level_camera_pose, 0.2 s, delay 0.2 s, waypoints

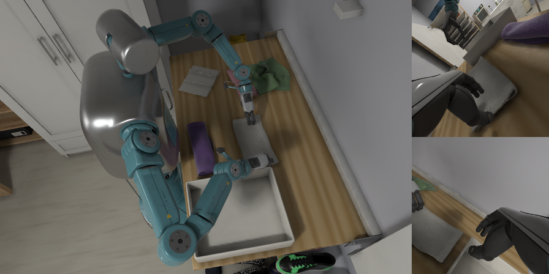R 97 974 490, 10 94 31, 95 -18 26, 34, tips 15 22 124, 21 72 125, 4 72 125. L 90 1102 802, 8 99 -12, -21 14 97, 47, tips 15 -15 124, 21 -78 125, 4 -78 125. Base. Camera 1915, -9 84 54, 99 11 0
R524743373510594531595482526034t500500500i500500500m500500500 L522775451508599488479514597047t500500500i500500500m500500500 B500500500

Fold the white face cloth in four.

R524742367506594533594484529035m500499500 L522778451508599488479514597048t500499500 B499500500
